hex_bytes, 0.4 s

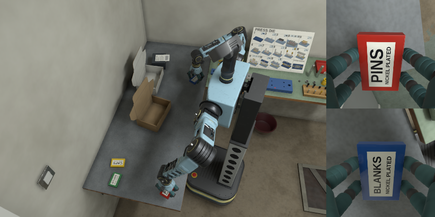R 156 1385 1329, 0 100 0, 74 0 -67, 50, tips 19 -32 131, 19 34 131, -19 33 131, -19 -33 131. L -61 1385 495, 0 100 0, 85 0 -52, 50, tips 19 33 131, 19 -33 131, -19 -33 131, -19 33 131. Base. Camera 1462, -5 79 61, 100 6 0

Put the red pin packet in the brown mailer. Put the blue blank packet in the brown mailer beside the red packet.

7F68047F6800800800B0B800800800800800800800800800800800800A1962B7D17FC801A03B08800800800800800800800800800800800800800800800
